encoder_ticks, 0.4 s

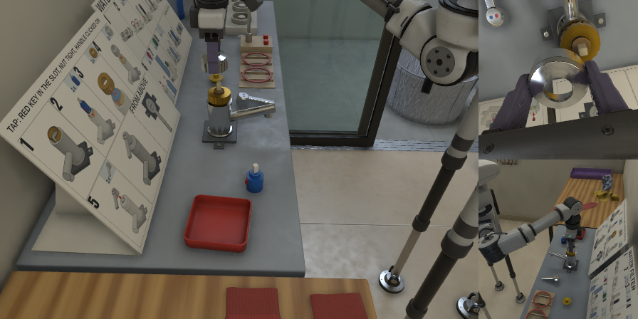R joints 35 105 -76 97 -73 102 -133, 714 140 172, 0 0 -100, -34 94 0, 56. Torso joints 548. Camera 383 856 575, 27 -70 -66, -93 -36 1
2442,3245,1188,3156,1222,3204,534,56,548

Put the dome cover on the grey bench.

2494,3176,1123,3131,1137,3159,430,43,548
